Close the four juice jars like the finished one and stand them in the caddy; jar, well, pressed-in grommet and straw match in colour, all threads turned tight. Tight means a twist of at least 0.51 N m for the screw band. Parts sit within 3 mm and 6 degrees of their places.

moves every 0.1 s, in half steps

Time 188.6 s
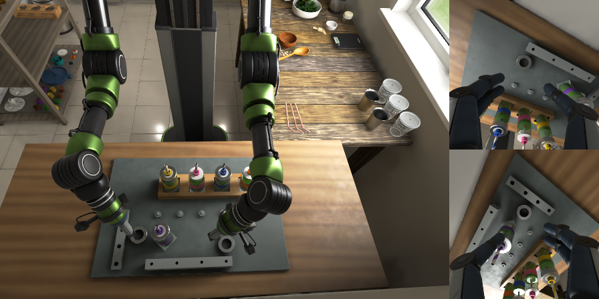C559 R436687303500600500432500573064t500459645i512540647m488540646e417636403 L512687297500600500408500461064t500541645i512460646m488460646e526622390

R500502503 L500500503
R500510503e499508496 L501510504e501506494
R500524503e499522496 L501524504e501520494
R500538503e501538494 L501540504e501534494
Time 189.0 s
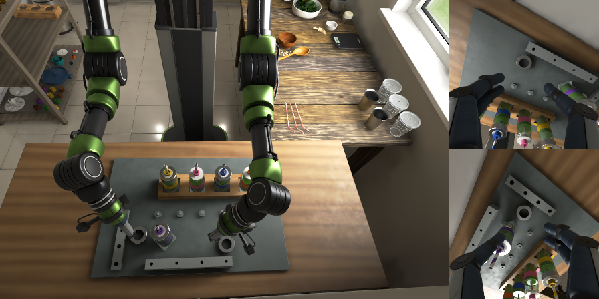C559 R436690303500600500432500573064t500459645i512540647m488540646e417638403 L512690297500600500408500461064t500541645i512460646m488460646e526623390

R501552502e501544494 L500552503e501540492
R501558502e499548496 L500556503e501542492
R501558502e499548496 L500556503e500542493
R500552503e499548496 L500552503e500542493
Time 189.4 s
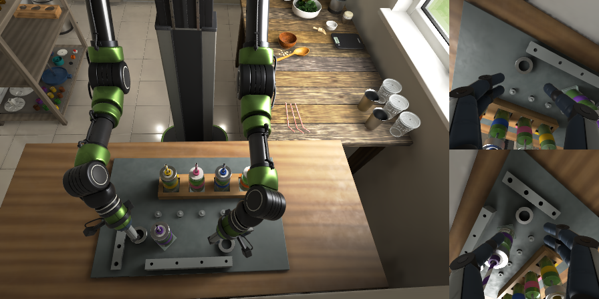C559 R436701303500600500432500573064t500459645i512540647m488540646e417647403 L512701297500600500408500461064t500541645i512460646m488460646e526632390

R500548503e499546496 L500548503e500542493
R500548503e499546496 L500546503e500542493
R500548503e499546496 L500546503e500542493
R500548503e499546496 L500548503e501542494
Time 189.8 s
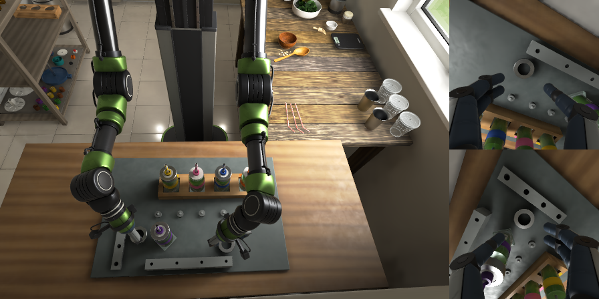C559 R436710303500600500432500573064t500459645i512540647m488540646e417656403 L512710297500600500408500461064t500541645i512460646m488460646e526641390

R500546503e499546496 L500546503e501542494
R500546503e499546496 L500546503e501542494
R500544503e499546496 L501544504e501544494
R500546503e501546494 L501546504e501544494
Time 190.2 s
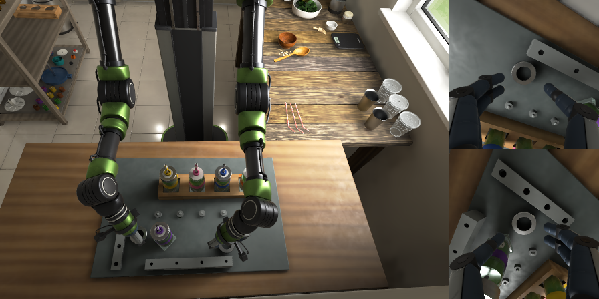C559 R436719303500600500432500573064t500459645i512540647m488540646e417664403 L512718297500600500408500461064t500541645i512460646m488460646e526650390

R500544503e501546494 L501544504e501544494
R501536502e500546493 L500536503e501544494
R501522502e500534493 L500522503e501532494
hold
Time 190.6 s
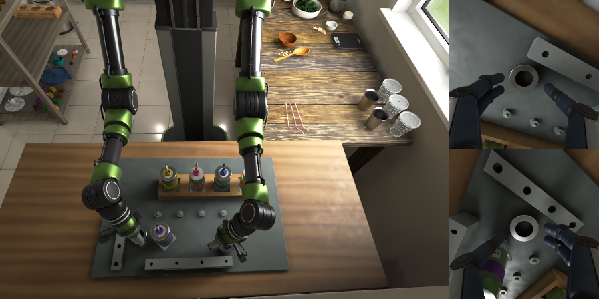C559 R436725303500600500432500573064t500459645i512540647m488540646e417673403 L512725297500600500408500461064t500541645i512460646m488460646e526658390

hold
hold
hold
hold
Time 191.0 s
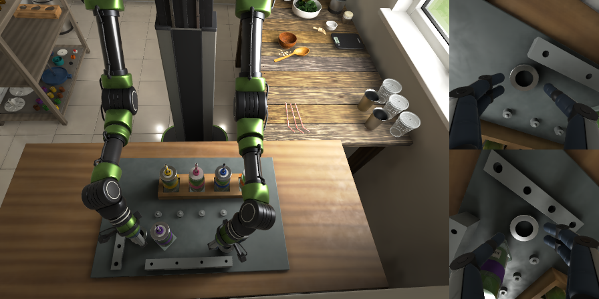C559 R436725303500600500432500573064t500459645i512540647m488540646e417673403 L512725297500600500408500461064t500541645i512460646m488460646e526659390

hold
R500512503 L498512501
R500526503499500498500 L498526501
R501538504 L498536501
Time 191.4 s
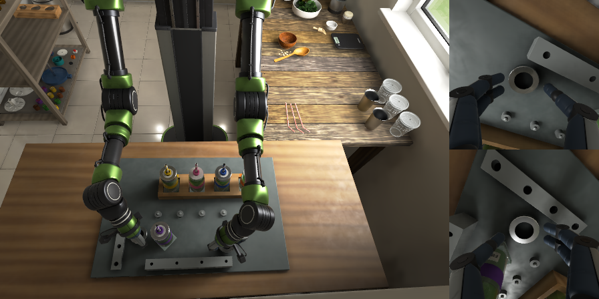C559 R436728303500600500432500573064t500459645i512540647m488540646e417674403 L512728296500600500408500461064t500541645i512460646m488460646e526658390

R501538502 L500536503
R501528502 L500528503
R501516502500500500500 L500516503
hold
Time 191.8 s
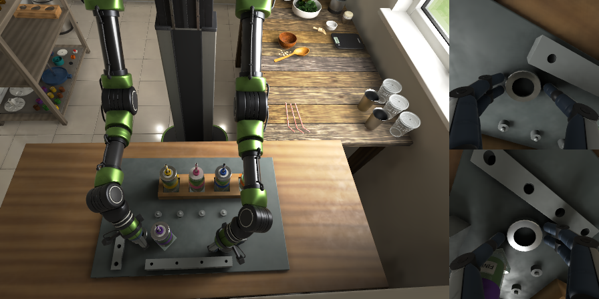C559 R436733303500600500432500573064t500459645i512540647m488540646e417674403 L512733296500600500408500461064t500541645i512460646m488460646e526657388

hold
hold
Rt500508500i500492500m500492500 Lt500492500i500508500m500508500
Rt500502500i500499500m500499500 Lt500498500i500501500m500501500
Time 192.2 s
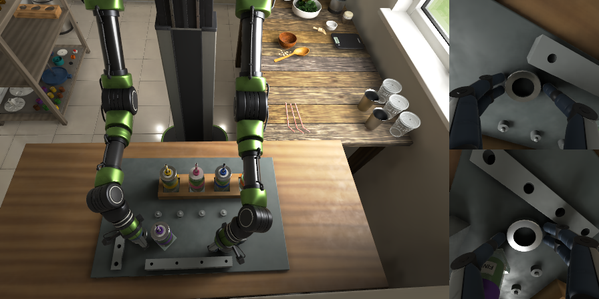C559 R436733303500600500432500573058t500462645i512538647m488537646e417674403 L512733296500600500408500461058t500538646i512463646m488463646e526657388

Rt500507499i500494499m500495499 Lt500493499i500505500m500505500
Rt500513498i500489499m500490499 Lt500495500i500505500m500505500
Rt500518496i500485498m500486498 Li500505500m500505500
Lt500501500i500500501m500505500
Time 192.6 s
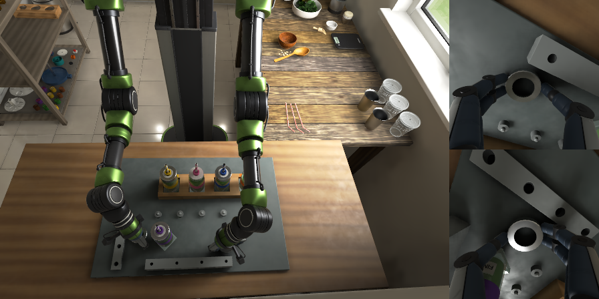C559 R436733303500600500432500573050t500467645i512534646m488534646e417674403 L512733296500600500408500461053t500535646i512466646m488466647e526657388

Rt500516497i500485498m500486498 Lt500495499i500503500m500503500
Lt500488498i500508499m500507499
Lt500481496i500513498m500511498
Rt500516496 Lt500483496m500512498
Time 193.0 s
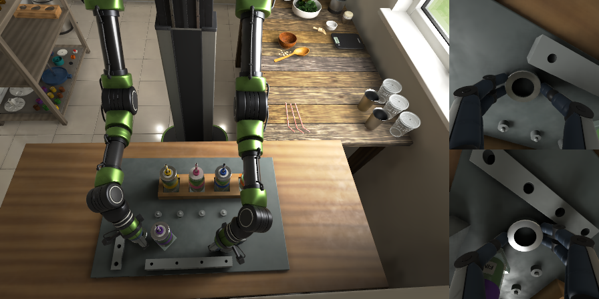C559 R436733303500600500432500573050t500467645i512534647m488534646e417674403 L512733296500600500408500461050t500533645i512466647m488466647e526657388

Lt500483496i500514497m500514497
hold
hold
R500496503 L500496503
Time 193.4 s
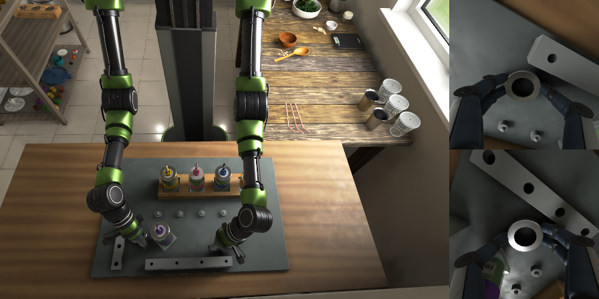C559 R436733303500600500432500573050t500467645i512534647m488534646e417673403 L512733296500600500408500461050t500533645i512466647m488466647e526657388

R500488503e499486496 L500486503e500480493
R500474503e499470496 L500472503e500466493
R500456503e501454494 L501456504e500450493
R500444503e501446494 L501442504e501444494
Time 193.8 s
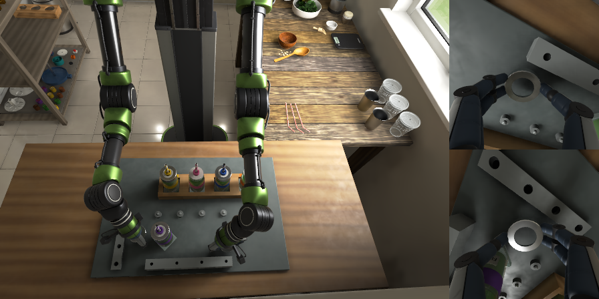C559 R436729303500600500432500573050t500467645i512534647m488534646e417670403 L512729296500600500408500461050t500533645i512466647m488466647e526653388

R500436503e501444494 L499434506e499444496
R500436503e501444494 L501436504e499442496
R500442503e501444494 L500442503e500440493
R500444503e501444494 L500444503e500440493
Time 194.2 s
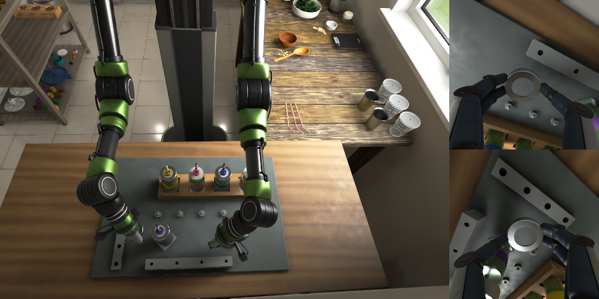C559 R436718303500600500432500573050t500467645i512534647m488534646e417660403 L512718296500600500408500461050t500533645i512466647m488466647e526644389

R500446503e501444494 L500444503e500440493
R500446503e501444494 L500446503e500440493
R500446503e500444493 L501446504e500440493
R501446502e500444493 L501446504e501440492
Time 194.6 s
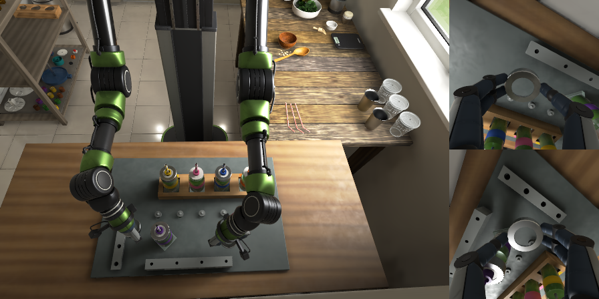C559 R436707303500600500432500573050t500467645i512534647m488534646e417651403 L512707296500600500408500461050t500533645i512466647m488466647e526635389

R501448502e500444493 L501446504e501440492
R501448502e500444493 L501448504e501440492
R500450503e501444494 L500448503e500438490
R500456503e500444493 L500454503e499436488
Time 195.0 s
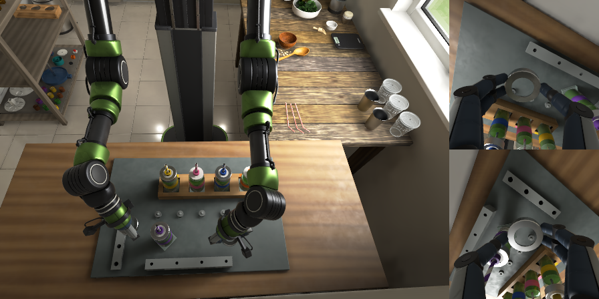C559 R436698303500600500432500573050t500467645i512534647m488534646e417642403 L512698296500600500408500461050t500533645i512466647m488466647e526625389

R500468503e500454493 L500468503e501444487
hold
L499494506
hold
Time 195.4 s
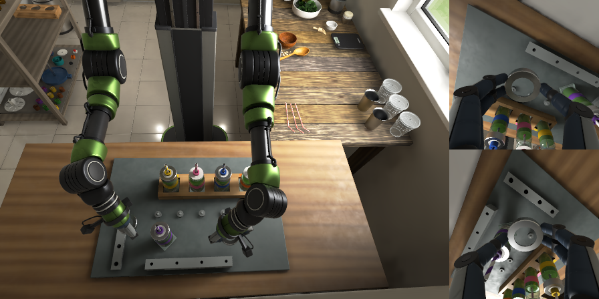C559 R436695303500600500432500573050t500467645i512534647m488534646e417636403 L512695296500600500408500461050t500533645i512466647m488466647e526619388

hold
hold
hold
R507482510500494500500 L501482509500498500500
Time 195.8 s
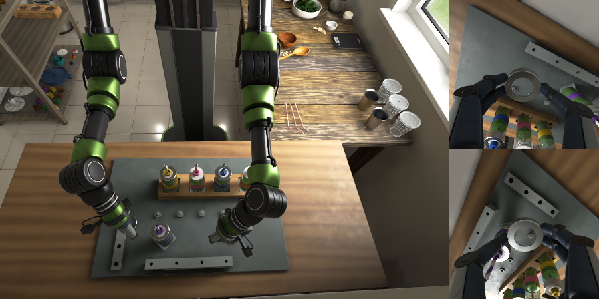C559 R436695303500600500432500573050t500467645i512534647m488534646e417636403 L512695296500600500408500461050t500533645i512466647m488466647e526620388

R516466518500486500500 L504466517500492500500
R538456539500466500500 L513454540500480500500
R557454560500448500500 L522452565500466500500
R572456574500436500500 L530454587500454500500
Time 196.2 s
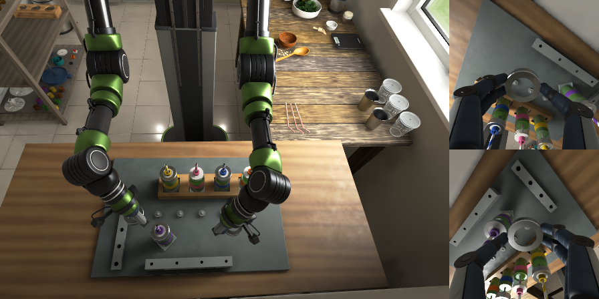C559 R443688310500600500417500556050t500467645i512534647m488534646e418638406 L514688303500600500414500449050t500533645i512466647m488466647e526629398

R579460579500432500500 L532458597500448500500
R580464578500430500500 L533462602503446500500
R580468578502428499500 L532466600503446500500
R580470578502428499500 L534468599502444499500
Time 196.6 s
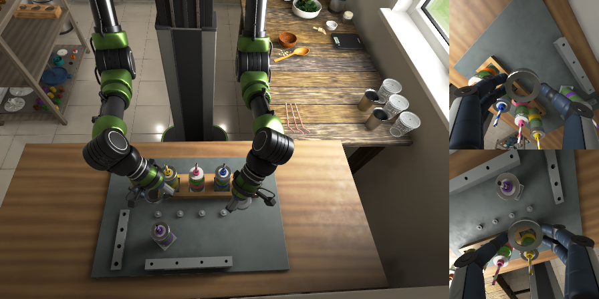C559 R458682324500600499401500516050t500467645i512534647m488534646e422640411 L521681321500600500436500423050t500533645i512466647m488466647e526642417

R579472576502430499500 L534472599500444500500
R580474578501430502500 L533474602500444500500
R579478579501430502500 L533480602502444499500
R577484577502430499500 L531488596502448499500
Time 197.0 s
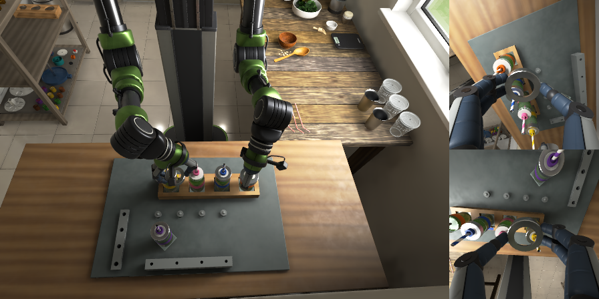C559 R472678338500600499404499472050t500467645i512534647m488534646e427641413 L527677339500600500466500406050t500533645i512466647m488466647e525648435

R572492574502434499500 L529496585502454499500
R560498560502446499500 L522502565502464499500
R547504545500458500500 L515506546502474499500
R528508529500474500500t500515497i500485497m500486497 L507508527500486500500
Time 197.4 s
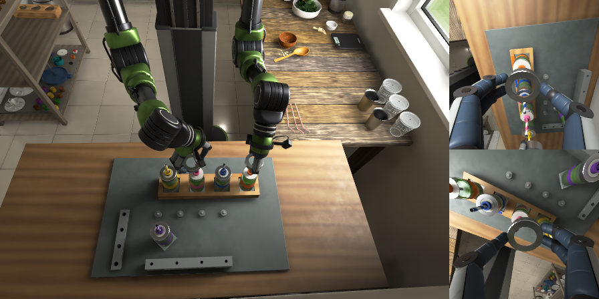C559 R483678348500600499418500443050t500467645i512534647m488534646e431641414 L531678350500600500487500401050t500533645i512466647m488466647e524651448

R514510517502484499500 L502508516500492500500
R506508508 L499506508
R501506504 L499504506
R500502503500500500500 L500502503
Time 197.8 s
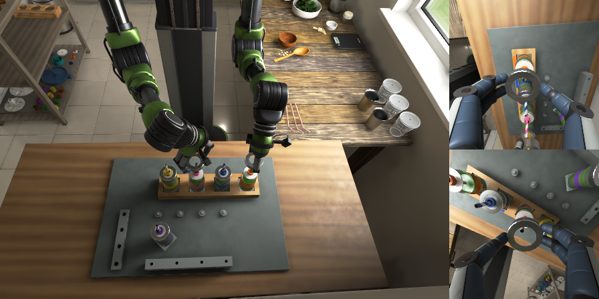C559 R484679349500600500421500439050t500467645i512534647m488534646e432641415 L531679351500600500489500401050t500533645i512466647m488466647e524651450

hold
R500500503
hold
hold
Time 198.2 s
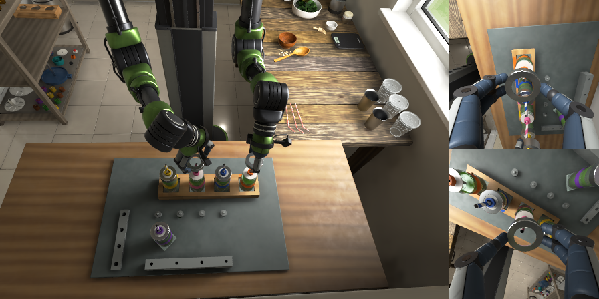C559 R484680349500600500421500439050t500467645i512534647m488534646e432641415 L531679351500600500489500401050t500533645i512466647m488466647e524651450

hold
hold
L497498500
hold
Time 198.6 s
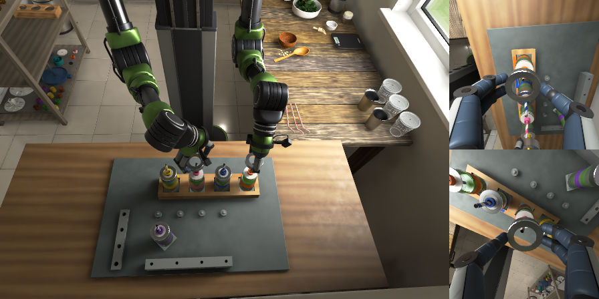C559 R484680349500600500421500439050t500467645i512534647m488534646e432641415 L531679351500600500489500401050t500533645i512466647m488466647e524651450

hold
hold
R498520504500494500500 L498520501500504500500
R498542504500486500500t500514497i500487497m500487497 L497544500500508500500t500485497i500513498
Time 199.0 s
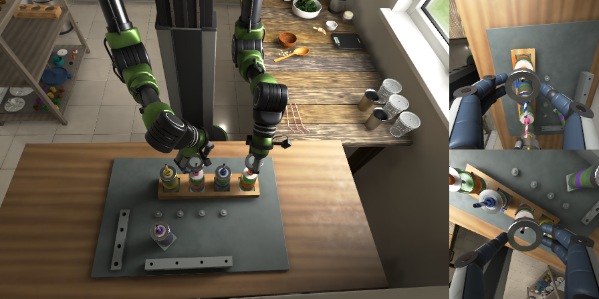C559 R484682349500600500422500438050t500467645i512534647m488534646e432641415 L531681351500600500488500401050t500533645i512466647m488466647e524651450

R498566504500480500500m500488498 L497568500500514500500m500513498
R498574501500478500500t500513498 L497578500500514500500t500486497i500512498
R500574503500482500500 L498576501500512500500m500512498
R498562501498486501500t500513498i500488498m500489498 L500564503500508500500
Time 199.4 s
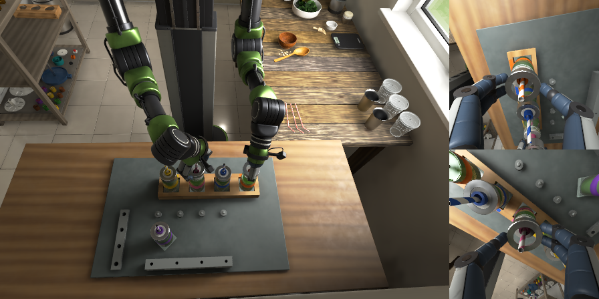C559 R484695349500600501430500429050t500466645i512533646m488533646e433640414 L531695350500600501480501402050t500533645i512466647m488466647e524651452

R498542501 L500542503
R498522504 L500524503
R498510504 L498510504
hold
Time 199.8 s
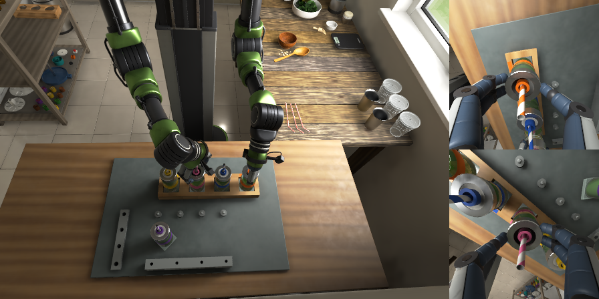C559 R484699349500600500432500427050t500466645i512534646m488533646e433640414 L531699350500600501479501402050t500533645i512466647m488466647e524651453

R498502501 L498502501
hold
L498502501
R498500501
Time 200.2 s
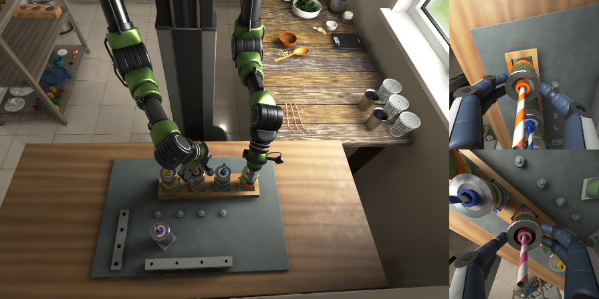C559 R484700349500600500432500427050t500466645i512534646m488533646e433640414 L531700350500600501479501402050t500533645i512466647m488466647e524651453

hold
R498500504 L498500501
R498500504
R498502504 L498500501
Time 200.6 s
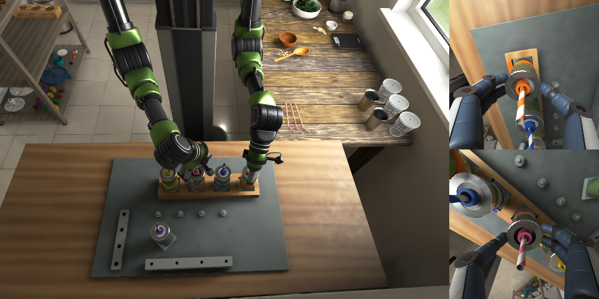C559 R484700350500600500432500427050t500466645i512534646m488533646e433640414 L531700350500600501479501402050t500533645i512466647m488466647e524651453

hold
R498502501500508500500 L498500501498508501500
R498502501500546500500 L497502502500544500500
R500500500499590498500 L497502502500586500500
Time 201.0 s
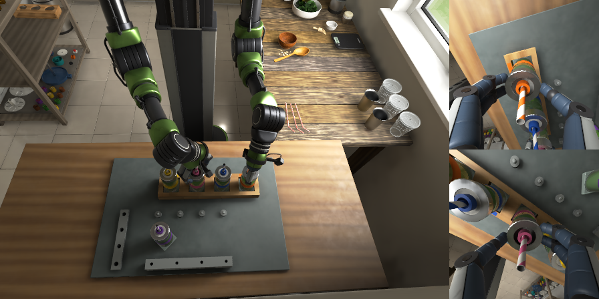C559 R484700349499600500426499433050t500466645i512534646m488533646e432641415 L531700350500600501471501404050t500533645i512466647m488466647e524651452

R500500500499620498500 L497502502500616500500
R500500500499632498500 L495500503498628501500
R500502500499636498500 L495500503500630503500
R498502501499636498500 L497500502500628503500
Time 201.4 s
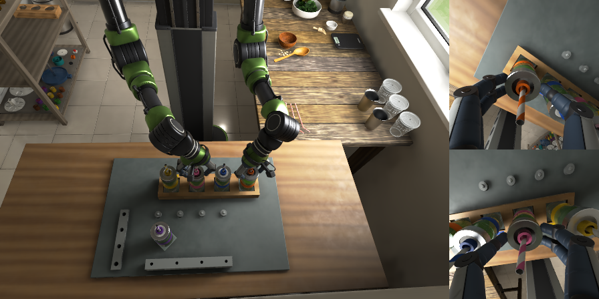C559 R484700349499600500400499503050t500466645i512534646m488533646e427646426 L531700351501600500414501449050t500533645i512466647m488466647e527650444

R497500500499632498500 L497500502501626502500
R497500500496626498500 L498500504501620502500
R499500498496590498500 L497500502501586502500
R500500500 L497500502501544502500
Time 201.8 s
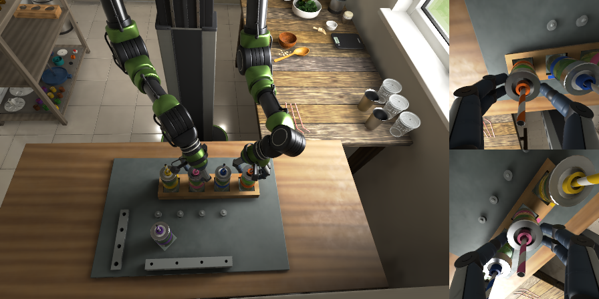C559 R484700349500600500431500573050t500466645i512534646m488533646e425648434 L531700351500600500402500521050t500533645i512466647m488466647e529647432

hold
hold
hold
Rt500507499i500494499m500494499 L498502501500498500500t500493499i500506499m500507499
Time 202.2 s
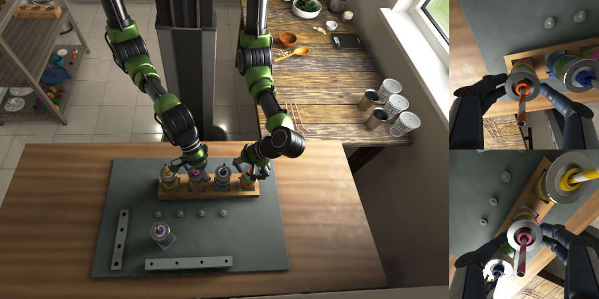C559 R484700349500600500433500574050t500466645i512534646m488533646e425649435 L530700351500600500403500523050t500533645i512466647m488466647e529647431

R498500501500490500500t500501500i500499500m500499500 L500502503500490500500t500499500i500501500m500501500
R497502502501454502500t500499500i500501500m500501500 L501502502500454500500t500501500i500499500m500499500
R497502502501414502500t500497500i500502500m500503500 L500502500500412500500t500503500i500498500m500498500
R497500502500384500500t500496500i500504500m500504500 L498502501500380500500t500504500i500496500m500496500
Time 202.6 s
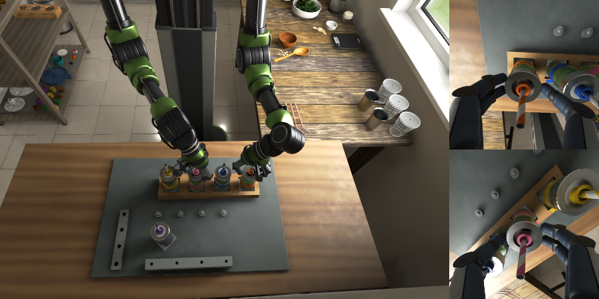C559 R484701349499600500413499549055t500463646i512535647m488535646e425648433 L531701351501600501401501490055t500536645i512464647m488464647e529648435

R500498503499372498500t500495500m500505500 L498498501498368501500t500505500i500495500m500495500
R500496503499368498500t500496500i500504500 L500496503497366500500t500505500i500497500m500497500
R500498503500368500500i500502500m500502500 L500496503497368500500t500503500
R501498502502368499500t500499500 L498498501497368500500
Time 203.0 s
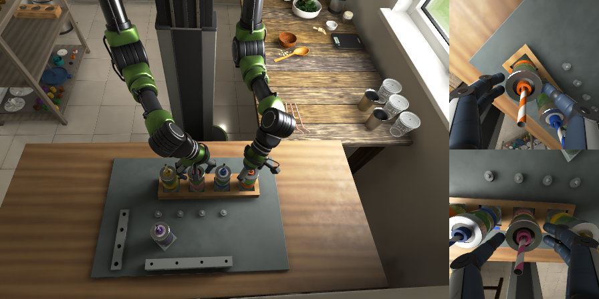C559 R484701349499600499405498470063t500459646i512539647m488539646e428645424 L531701351500600502440501420063t500540645i512461647m488460647e526651448

R500498500502376499500t500504500i500496500m500496500 L497498500497376500500t500496500i500504500m500504500
R500496500502416499500t500505500i500495500m500495500 L499498498497416500500t500495500i500505500m500505500
Rt500505500 L497498500497460500500i500505500m500505500
Rt500505500i500495500m500495500 L498498501499488498500t500495500i500505500m500505500
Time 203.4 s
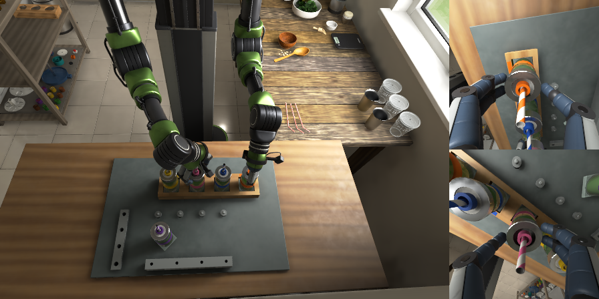C559 R484701349500600500429500430055t500463646i512535647m488535646e433640415 L531701350500600500483500401055t500536645i512464647m488464647e524651453

R498500504500504500500t500505500i500495500m500495500 L498498504499504498500t500495500i500501500m500501500
R497500502500542500500t500503500i500498500m500498500 L498498504500544500500t500497500i500503500m500503500
R497500502500586500500t500508498i500494499m500494499 L498500504500588500500t500493499i500507499m500507499
R497500502500620500500t500513497i500491498m500491498 L497500502500618500500t500488497i500511498m500511498
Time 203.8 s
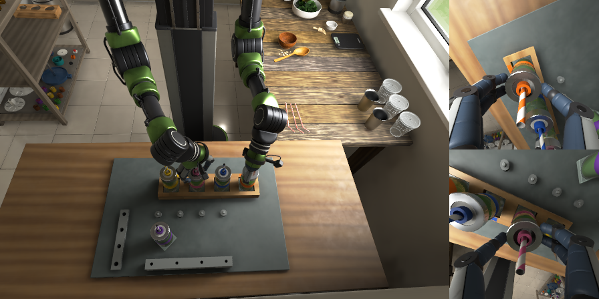C559 R484701349499600500410499456052t500465645i512533647m488534646e431642418 L531701351501600501453501412051t500534645i512466647m488466647e524651452

R498500501499630498500m500490498 L497498502500630500500m500510498
R498500501499632498500t500514497i500489498m500489498 L498498501500634503500t500486497i500511498m500511498
R498498501499632498500 L498498501500634503500
R500498503499632498500 L498498501500634503500
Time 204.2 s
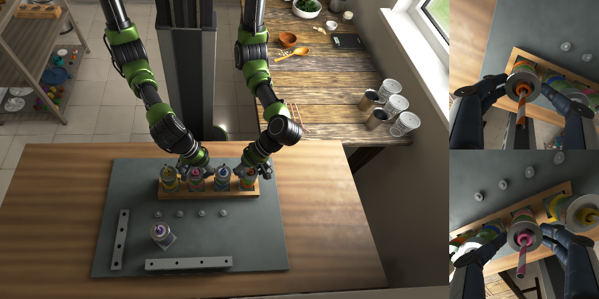C559 R484701349499600501406499534050t500466645i512533646m488534646e426647429 L531701351500600500403500474050t500533645i512467646m488466647e527650441

R501498502497624500500t500510498i500492499m500492499 L498498501500626500500t500490498i500508499m500508499
R501498502496586498500t500503500i500497500m500497500 L498498501501586502500t500497500i500503500m500503500
R500498500496534498500t500499500i500501500m500501500 L498498501501534502500t500501500i500499500m500499500
R500498503497468500500t500498500i500502500m500502500 L498498501500466500500t500502500i500498500m500498500
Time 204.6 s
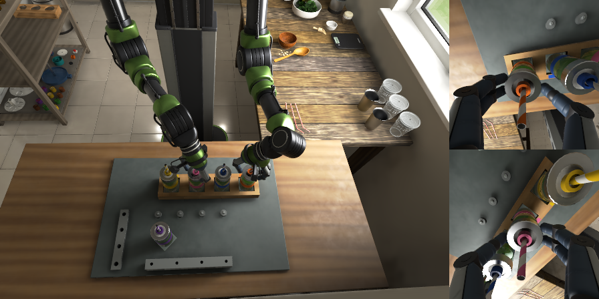C559 R484701349500600500430500572053t500465645i512535647m488535646e425649435 L531701351500600500402500519053t500535645i512465647m488465647e529647432

R500498503498416501500t500497500i500503500m500503500 L498498501502414499500t500503500i500497500m500497500
R500498503500384500500t500496500i500504500m500504500 L500498503502382499500t500504500i500496500m500496500
R500498503500372500500t500496500 L498498501500370500500t500505500i500496500m500496500
R498498501500368500500 L498498501497368500500m500498500
